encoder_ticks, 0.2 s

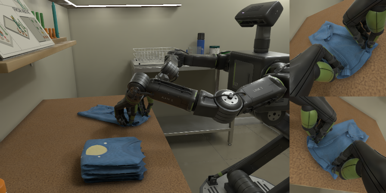R joints 96 11 -94 86 -124 81 -85, 571 31 819, 7 12 -99, 97 -23 4, 0, tips 14 37 125, 21 51 126, 3 53 126, -13 48 121, -27 49 109. L joints 78 20 -54 50 88 -76 -32, 637 107 816, -9 -11 -99, -54 84 -4, 0, tips 11 -47 122, 21 -49 125, 4 -61 123, -13 -51 122, -28 -53 109. Torso joints 231. Base. Camera 687 977 1187, -12 -95 -29, -99 13 -2
3135,2172,977,3023,638,2964,1079,0,14,37,125,21,51,126,3,53,126,-13,48,121,-27,49,109,2930,2280,1433,2622,3044,1181,1682,0,11,-47,122,21,-49,125,4,-61,123,-13,-51,122,-28,-53,109,231,0,0,2048

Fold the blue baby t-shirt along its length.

3131,2168,975,3018,638,2963,1079,0,20,76,106,19,29,116,5,41,120,-13,48,121,-28,50,109,2928,2280,1431,2624,3042,1181,1684,0,19,-75,106,19,-28,115,4,-58,122,-13,-51,121,-28,-54,109,231,0,0,2048
